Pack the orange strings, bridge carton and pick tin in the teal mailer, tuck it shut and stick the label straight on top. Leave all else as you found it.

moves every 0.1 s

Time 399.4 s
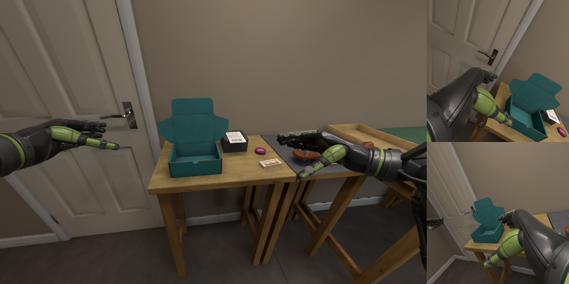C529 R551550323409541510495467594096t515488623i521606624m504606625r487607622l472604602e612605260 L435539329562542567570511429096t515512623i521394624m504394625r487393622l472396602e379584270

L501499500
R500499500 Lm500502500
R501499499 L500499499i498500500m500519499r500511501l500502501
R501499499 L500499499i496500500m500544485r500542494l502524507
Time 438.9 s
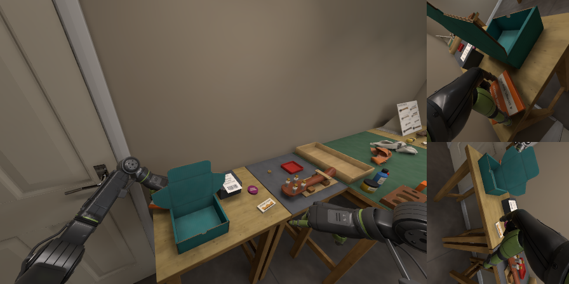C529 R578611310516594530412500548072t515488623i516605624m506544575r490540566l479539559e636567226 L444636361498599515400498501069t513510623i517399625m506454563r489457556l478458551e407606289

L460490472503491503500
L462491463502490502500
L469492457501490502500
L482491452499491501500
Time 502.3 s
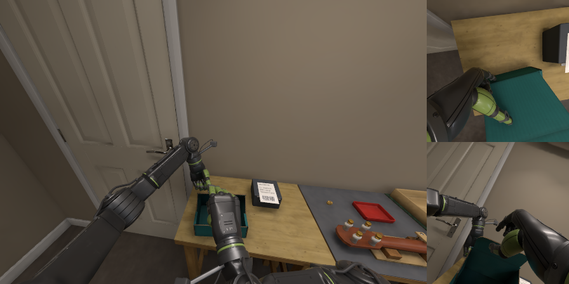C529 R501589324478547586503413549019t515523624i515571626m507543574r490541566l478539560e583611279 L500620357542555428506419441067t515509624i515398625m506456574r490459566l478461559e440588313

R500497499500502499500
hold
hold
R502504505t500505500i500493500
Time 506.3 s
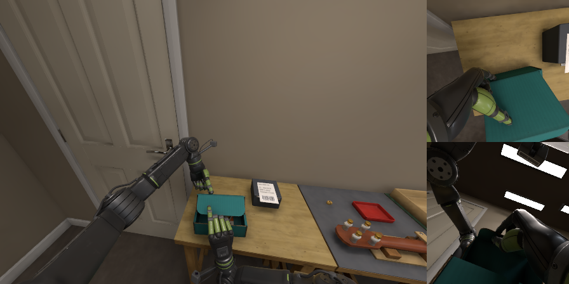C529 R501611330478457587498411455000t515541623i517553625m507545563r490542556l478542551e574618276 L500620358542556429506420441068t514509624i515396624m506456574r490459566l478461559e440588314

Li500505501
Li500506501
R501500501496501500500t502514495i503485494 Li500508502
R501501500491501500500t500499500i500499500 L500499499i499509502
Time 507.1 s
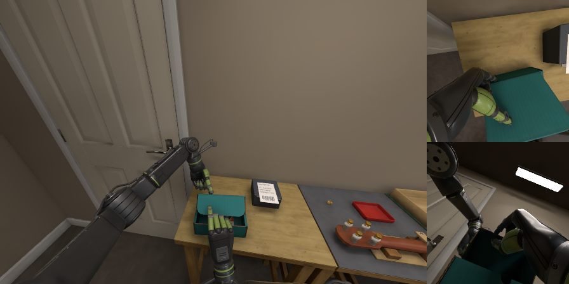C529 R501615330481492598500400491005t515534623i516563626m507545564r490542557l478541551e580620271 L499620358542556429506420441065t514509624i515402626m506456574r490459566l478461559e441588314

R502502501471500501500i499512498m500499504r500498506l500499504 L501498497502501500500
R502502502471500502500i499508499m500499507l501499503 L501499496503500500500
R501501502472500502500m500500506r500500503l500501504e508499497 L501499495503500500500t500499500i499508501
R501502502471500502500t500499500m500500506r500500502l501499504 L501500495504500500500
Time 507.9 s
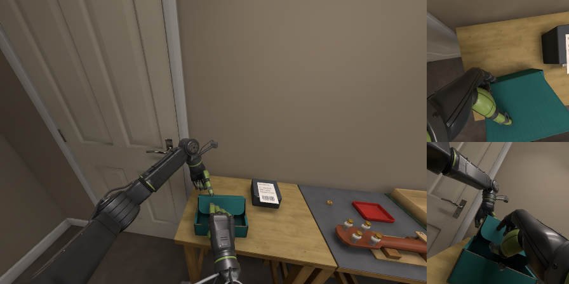C529 R501618330480553583504416554018t515525624i515572625m507543574r490540565l478539559e586620268 L499621357541564435507426433065t515510623i515405626m506456574r490459566l478461559e437590312

R501501500497500500500e500497504 Lt500497501
Ri500496500
Ri500497500
hold
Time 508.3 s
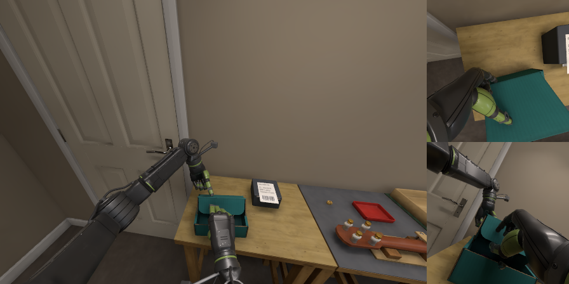C529 R502618330480554582504417555016t515525624i515568625m507543574r490540566l478539559e586619269 L500621357541564435507426433064t515510624i515405626m506456574r490459566l478461559e436590312

R500501499498500500500 L501500496501500500500
R501504497495499500500 L501501494504500500500
R501508495492499500500i500501501 L501501491509499501500t500497500i500507501
R502512494489499501500i500502501 L501502489513499502500
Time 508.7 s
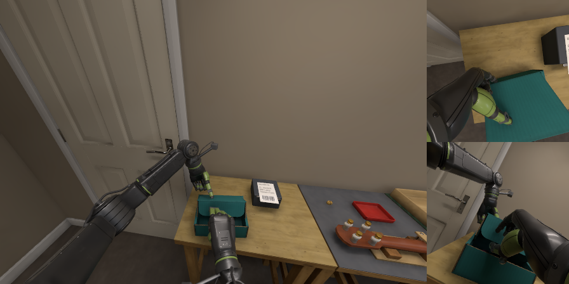C529 R502620328479558578503420560015t515525624i515567625m507543574r490540566l478539559e586620268 L499621356541568440508431428064t515510624i515406626m506456574r490459566l478461559e433592311

R501515493489499501500 L502504487515499502500
R501516493492499500500i500503500 L503505488517499502500t501496501
R501515493i500504500 L503506490516500502500
R500511494i499505501e501501497 L503506492513501501500t501495501i500506501
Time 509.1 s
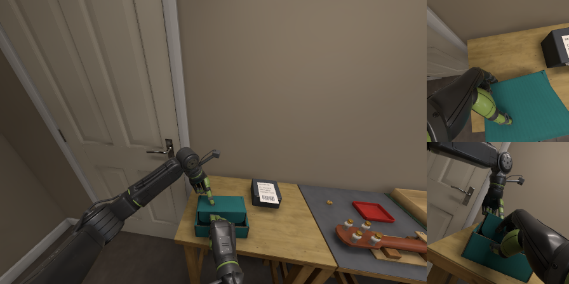C529 R502628325478567571503428569014t515525624i516565625m507543574r490540566l478539559e588621265 L500623354539583460511453413063t515510623i515406627m506456574r490459566l478461559e426597307

R500506494499500500500i499507501 L502505494509500501500
R500499492i499507501 L502503495
R503496487i499508501 L502503495504500500500
R507493483502501500500 L501502495507501500500i500505501
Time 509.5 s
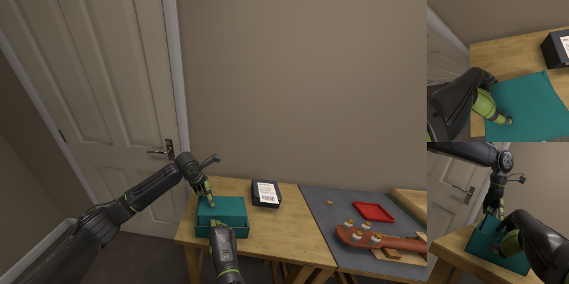C529 R503629321478567571503428569017t515525624i515571626m507543574r490540566l478539559e588622264 L500624353539586467511460409062t516509623i515408627m506456574r490459566l478461559e424598305

R517494483504504500500i499505501 L500502494514500500500
R530495488506506499500i500498500e520497487 L500501492522500499500
R542495494509508498500i501496499e529492487 L500501491526500499500t498496501i500501500
R549496499510509498500e532489484 L500503492526500498500
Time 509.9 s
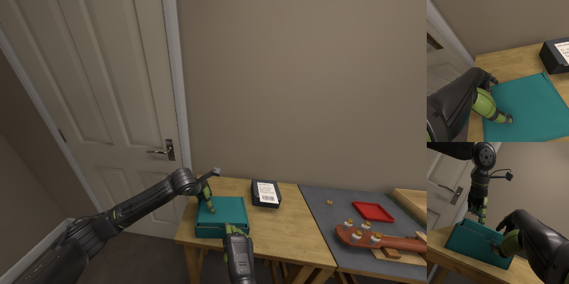C529 R514626317485561578507422562017t515525624i515571626m507543574r490540566l478539559e596621258 L500625352540591491511485402059t517508624i515410627m506456574r490459566l478461559e417602300

R550498505511510498500e530488483 L501504493522500498500i500492499
R549499510511510498500e526486486 L501502495515501499500i500489498
R545501518510510498500e520487491 L500498497509500499500t498498500i500490498
R540503527510509498500e513490498 L498491499t498498500i500495498
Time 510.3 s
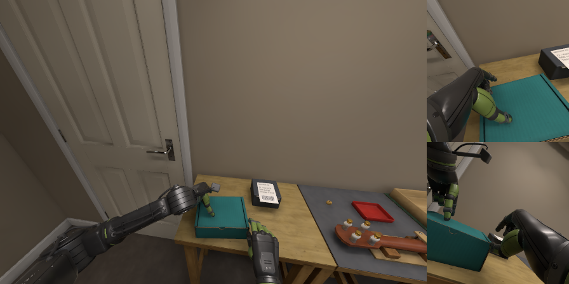C529 R538626324500546589513412546017t515525624i516569625m507543574r490540566l478539559e607616253 L499625351541590512511508401063t515506624i515400625m506456574r490459566l478461559e413606295

R536505534510509498500e506493503 L495485502501498495500
R534506537509509498500e501495507 L491481506500496489500t500502500
R534505535508508498500e500495507 L488482508500493482500t501504500
R534506529507506498500e503495504 L487483509500491477500
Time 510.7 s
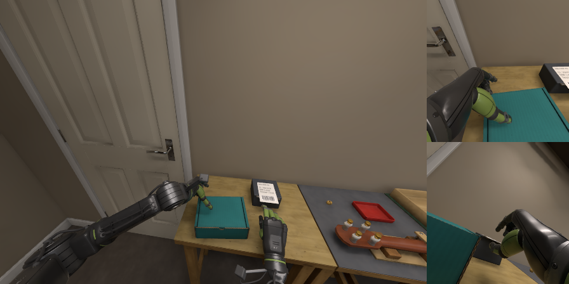C529 R554628339512534593515406532017t515525624i516569625m507543574r490540566l478539559e609613254 L496618354557581516520505402064t515508624i515402626m506456574r490459566l478461559e408605292

R532505519505504499500e505494501 L489487508500491478500
R524504510 L492491506500493484500
R515502503500501500500 L496494504500496490500
R507501500500501500500 L498497502
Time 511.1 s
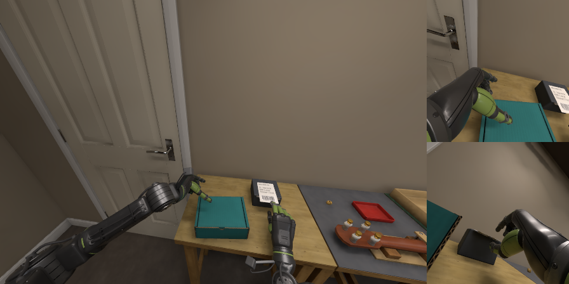C529 R563630343515531594515405529017t515525624i516569625m507543574r490540566l478539559e611610254 L493614357571567521529500404064t515509624i515402626m506456574r490459566l478461559e404608286

hold
hold
hold
R500498503t500504500i500497500 Lt500487500i500507499
R501498507 Li500508499
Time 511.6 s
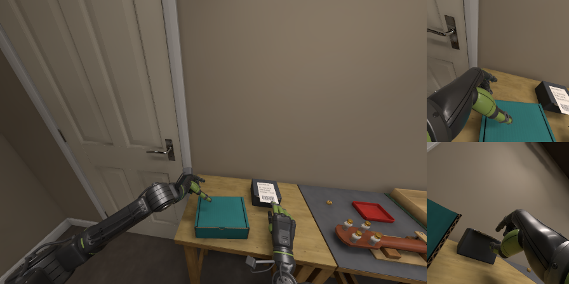C529 R563630344515531594515405529016t515525624i516569625m507543574r490540566l478539559e611610254 L493614358571567522529500404062t515506624i515403626m506456574r490459566l478461559e404608286

R502498512t500504500i500497500 Lt500488500
R502498514t499504500i499497500 Lt500489500i500509499
R502498514i499497500 Lt500487500i500512500
R502499512t500503500i500496500 Lt500487500i500513500
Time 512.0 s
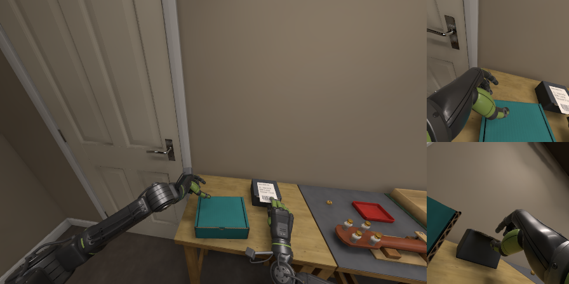C529 R564629349515531594515405528009t515530624i515566625m507543574r490540566l478539559e610610256 L493614358571567522529500404041t515492624i515414625m506456574r490459566l478461559e404608286

R502499508t500504500i500496500 Lt500489500i500512500
R501499505t500504500i500496500 Lt500491500i500512500
Rt500504500i500496500 Lt500492500i500511500
Rt500504500i500496500 Lt500491500i500511500
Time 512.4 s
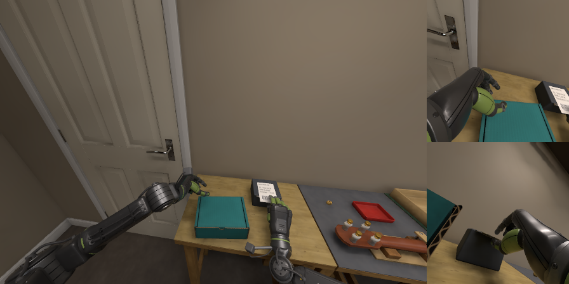C529 R564629353515531594516405529002t515535624i515561625m507543574r490540566l478539559e609610258 L493614357571567522529500404018t515477624i515432625m507456574r490459566l478461559e404608286

Rt500504500i500496500 Lt500490500
Rt500504500i501495500 Lt500491500i500505500
Rt500504500i501495500 Lt500496500i500504500
Rt500504500i501495500 Li500502500
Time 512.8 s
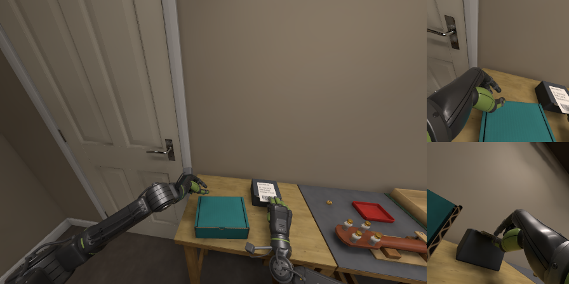C529 R564629353515531594515405529000t515539624i516555626m507543574r490540566l478539559e609610258 L493614357571567522529500404004t515467625i516439626m507456574r490459566l478461559e404608286

Rt500504500i500495500 Lt500495498i501507498m500500499r500500499l501500499
Rt500503499i500496499 Lt500497499i500503499m499500500r500501500l501500500
R500498500t501507497i501492497m500500497r500501498l501500498 Lt500494498i501506498m500500498r500500499l500500499
R500495499t501511495i502489495r500500497 L500499499t501492498i501507498m500500497r500500497l500500497
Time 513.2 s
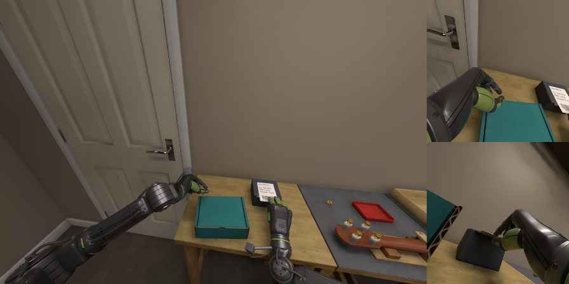C529 R564629353515531594515405529000t515540625i516553626m507544574r490540565l479539559e609610258 L493614358571567522529500404000t515463623i516445624m506456573r490460565l479461559e404608286

R500491498m500500497l501501497 Ll501500497
R499484496t501512496i502489496m500500497r500500497 Lm500500497r500500497l501499497
R497477494m500500497r500500497l500500498e507491502 Lt499505502i499493502m500500502r500500502l500500502
R493471495t501510497m500500497r500500497l500500498 Ll500500502
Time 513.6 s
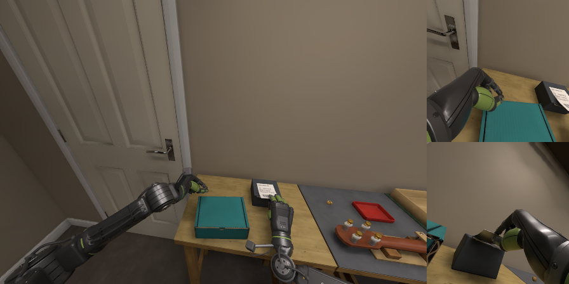C529 R564625352515531594516405529000t515542624i517553625m507544570r490540562l479540556e611608257 L493614357571567521529500404000t516460623i517448624m506456570r490460562l479461556e404608285

R487469496500499500500m500500497r500500497l500500498 Lm500500502
R474472494499498500500m500500497l500501498 Lm500500502r500500502l500500502
R463477490498497500500m500500497r500501497l500501498e489503513 Lt500501500
R453484486497496500500e481508516 Le499497502
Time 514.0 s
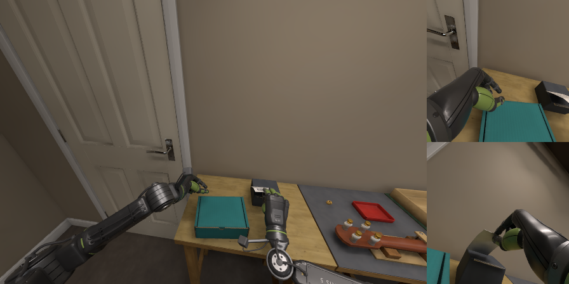C529 R553612349512533594515406531000t515542624i517553626m507544566r490540559l479541553e610607261 L493614357571567522529500404001t515465624i516441625m506456574r490460566l479461559e404608286

R447489483497496500500m500501497l500501498e474513517
R445494482497496500500r499501499e468516516
R445498482497496500500e464517515
R448499482497496500500e462516513
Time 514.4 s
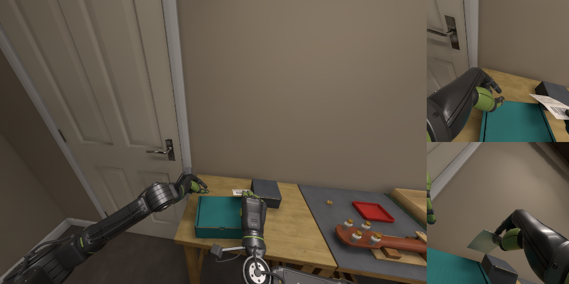C529 R530610343507537592513408536000t515542624i517553626m507545563r490541557l478541551e597613268 L493614357571567522529500404001t515465624i516441625m506456574r490460566l479461560e404607286

R452499484497497501500r500501499e464514511
R464499488498497501500e471509508
R476499491
R489499495500499500500
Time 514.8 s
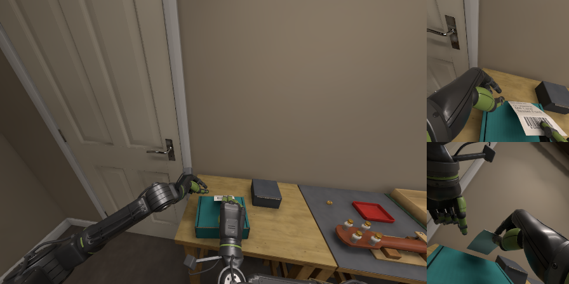C529 R514610338503540591512409540000t515542624i517553626m507545563r490542556l478542551e584618271 L494614357571567522529500404001t515465624i516441625m506456574r490460566l479461560e404607286

hold
hold
hold
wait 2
R502498499
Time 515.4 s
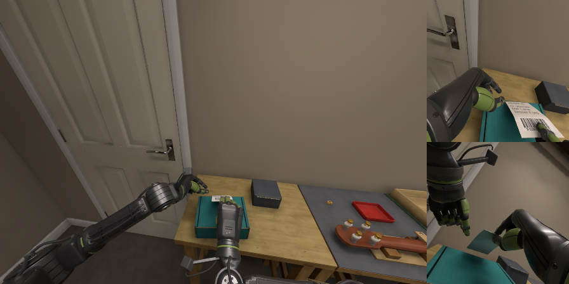C529 R512610337503540591512409540000t515542624i517553626m507545563r490542556l478542551e583618271 L494614357571567522529500404001t515465624i516441625m506456574r490460566l479461560e404607286

hold
hold
hold
R501503498499500500500
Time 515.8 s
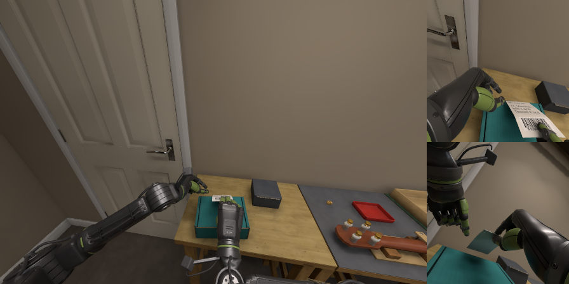C529 R513610337503540591512409540000t515542624i517553626m507545563r490542556l478542551e584618271 L493614357571567522529500404001t515465624i516441625m506456574r490460566l479461560e404607286

R501507497498501501500
R501512495496501502500
R500515493494501502500
R500516492493501501500 L505500497500500501500
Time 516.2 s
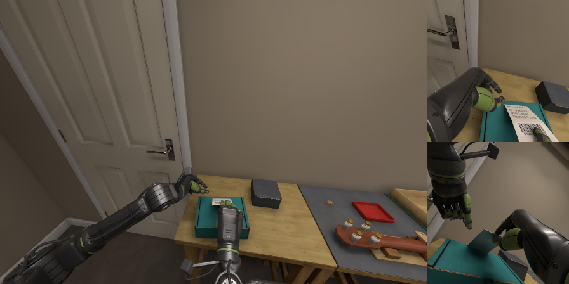C529 R513615336503546589514412545000t515542624i517553626m507545563r490542556l478542551e583621269 L493614357571567522529500404001t515465624i516441625m506456574r490460566l479461560e404607286

R500516492492500500500e499503497 L510502496499499503500
R501514493491500500500 L517505494499499505500
R502512495491500500500 L523508493499499507500
R501509496493500500500 L525510491498499507500
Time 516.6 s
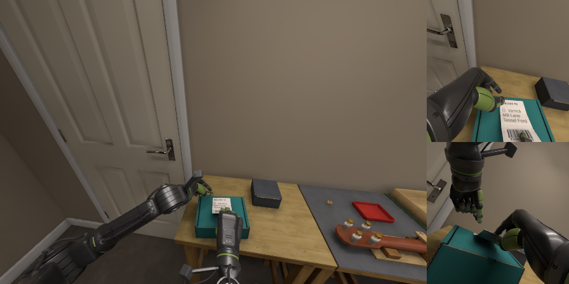C529 R513622333503555583514417554000t515542624i517553626m507545563r490542556l478542551e583622268 L498616356567571521530500405001t515465624i516441625m506456574r490460566l479461560e411610289

R501505497496500500500 L524510491498499507500
R500501498498500501500 L520511493498499505500
L515513495499500504500
R500499498 L509513496
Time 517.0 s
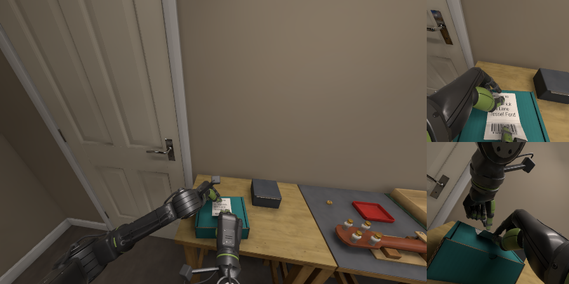C529 R512624332503560580515421559000t515542624i517553626m507545563r490542556l478542551e582622267 L508623353560578520531500405001t515465624i516441625m506456574r490460566l479461560e420613292

L505512497e502503498
L502510498
L501507499
L501508500
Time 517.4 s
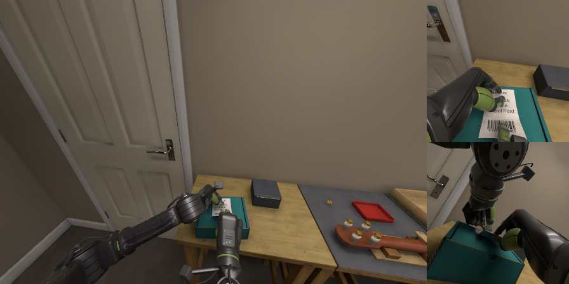C529 R513624332503560580515421559000t515542624i517553626m507545563r490542556l478542551e583622267 L509626353560578520531500405000t517464624i516441625m506456574r490460566l479461560e420614292

L501507500t498501500
L501507499
Lt497501500
Li499498501
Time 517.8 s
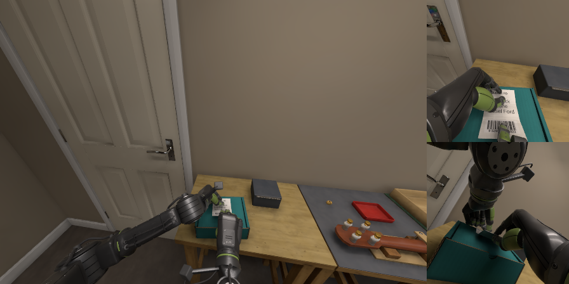C529 R513624333503560580515421559000t515542624i517553626m507545563r490542556l478542551e583622267 L509627353560577520531501405001t517465624i516443625m506456574r490460566l479461560e420614292

hold
Rt501507498i501491497r500501500 Li499497501
Rt500502499i500497499 Lt496500500
Rt500499500i500501500r500499500 Li499496501
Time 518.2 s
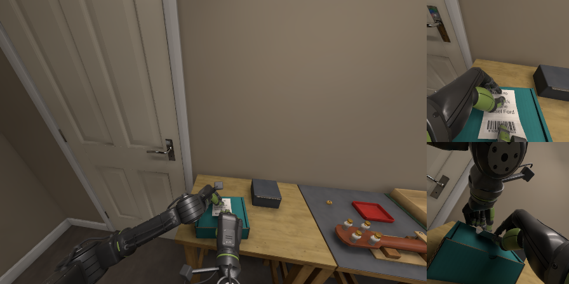C529 R513624333503560580515421559000t515542624i516553626m507545563r490543556l478542551e583622267 L509627353560577521531501405001t516466624i516443625m506456574r490460566l479461560e420614292

Rt500497500i500503500r500499500
Rt500495500i499505500 Li499496501
Rt500491500i499508500m500501503r500500503l500499501 Lt495500500i498495501
Rt500491500m500499504r500499504l500498505
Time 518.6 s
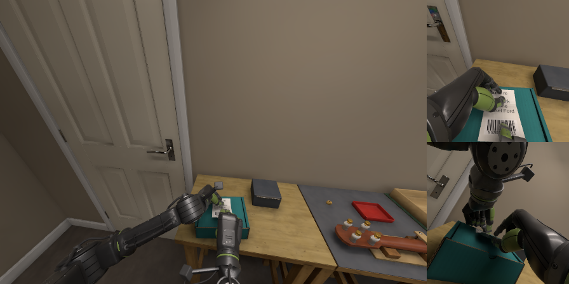C529 R513624333503560580515421559000t514536624i516557625m507545563r490542557l478541551e583622267 L509627353560577521531501405001t516465624i516443625m506456574r490460566l479461560e420614292

Rt501492500m499499508r500499508l500499504
Ri500501500m499499505r500499506l500499503
Rm500501504l500500502 Lt495501500i499495501
Rm500500502r500500502 Lt494501500
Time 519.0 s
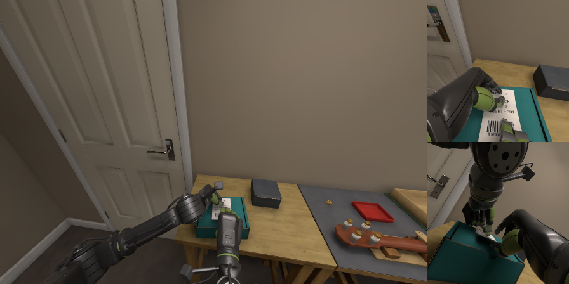C529 R513624333503560580515421559008t514529624i516562626m506544570r490540564l478540556e583622267 L509627353560577520531501405001t516465624i516442625m506456574r490460566l479461560e420614292

Rt502500500m500500502l501500502 Li498494502
Rm500500502r500500501
Rt502501500m500500502l500500502
Rt502502500l500500502
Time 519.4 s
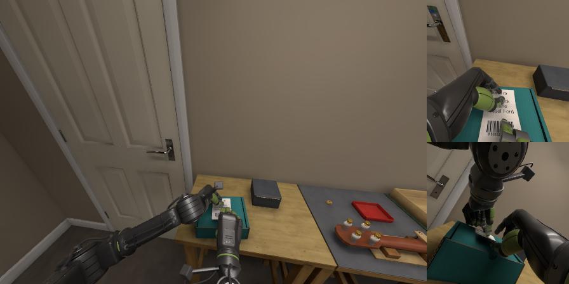C529 R513624333503560580515421559008t515529624i516561626m506544573r490540566l479540558e583622267 L509626353560577520531501405000t515465624i516442626m506456574r490460566l479461560e420614292

hold
R500499496t501502501m500500501 Lt494502500i498493501
R501498493
R501497488
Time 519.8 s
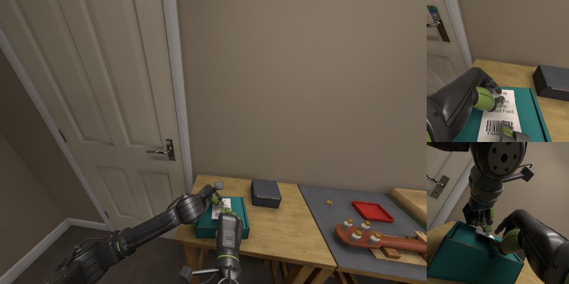C529 R513624332503560580515421559006t516531625i516561626m506544574r490540566l478540559e583623267 L509626353560577520531501405000t515464624i516442626m506456574r490460566l479461560e421614292

R502496486t499501500
R502497488 Li498493501
R501498492 Lt494503500
R501499496
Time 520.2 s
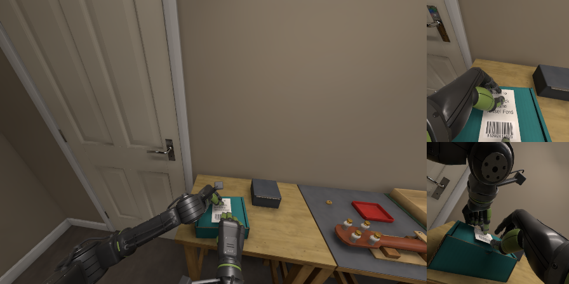C529 R513623327503560580515421559005t515532625i516561626m506544574r490540566l478540559e583624265 L509626353560577520531501405000t515464624i516441625m506456574r490460566l479461560e420614292

Lt494504500
hold
hold
Lt494504501
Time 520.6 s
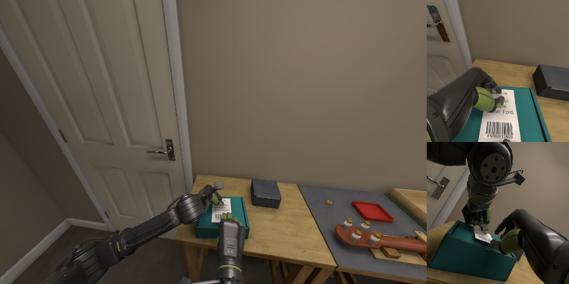C529 R513623326503560580515421559005t515532625i516561626m506544574r490540566l478540559e583624265 L509627353560577520531501405001t515464624i516441625m506456574r490460566l479461560e420614292

hold
R499500500 Lt498499500i500501500
Re499498504 Lt500495498i501506498m500500497r500500497l500500498
Lt500496499l501500497
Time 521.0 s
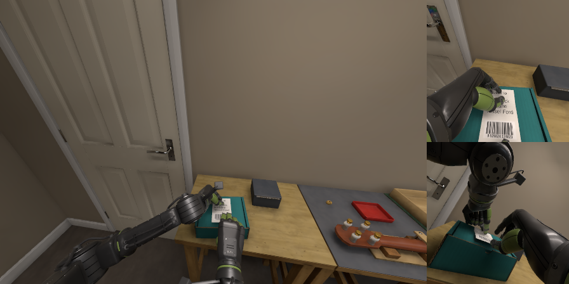C529 R513623326503560580515421559005t515532625i516561626m506544574r490540566l478540559e583624265 L509627353560577520531501405000t516464624i516442625m506456574r490460565l479461559e421614292

R501499501 Lt500497499i501504499m500500497
Lt498498499i500501500m500500497r500500497l501500497
R503499499 L500504499t498497499i500501500
R511497494501498500500 L501498499499499501500t497499500i499499501m500500499r500500499l500500499
